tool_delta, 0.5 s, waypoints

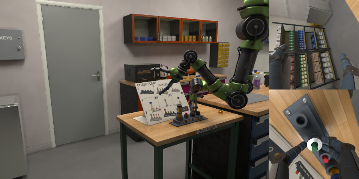R 443 461 1470, 0 100 -1, 8 -1 -100, 35, tips 0 -27 144, 12 25 146, -12 25 146. L 128 170 1139, -92 34 19, 34 94 -6, 126, tips 0 75 145, 12 -74 147, -12 -74 147. Base. Camera 537, 0 19 98, 100 2 0

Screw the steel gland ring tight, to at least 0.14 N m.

R499500500501500371496t500504501i500497500m500498500 L500500499 B500500500
